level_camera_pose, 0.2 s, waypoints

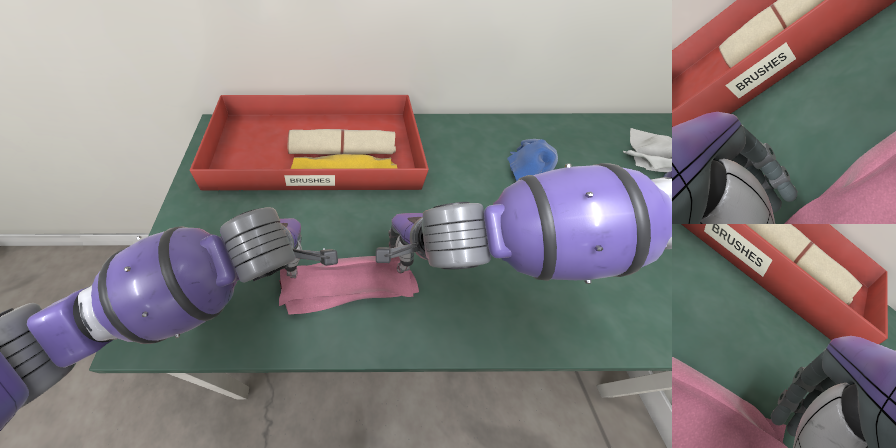R 120 490 274, 0 100 -10, -5 10 99, 23, tips 15 28 124, 21 66 125, 4 66 125, -13 66 122. L -80 492 264, 0 100 -10, 7 -10 -99, 22, tips 15 -28 125, 21 -65 125, 4 -65 125, -13 -66 122. Base. Head 0 54. Camera 549, 0 81 59, 100 0 0
R530623319500600490495510599023t500500500i500500500m500500500r500500500 L480623316500600490507490401022t500500500i500500500m500500500r500500500 B500500500 E500500

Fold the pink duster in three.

R531625315500600495497505600023m500500499 L480625313500600495506495400023 E499500
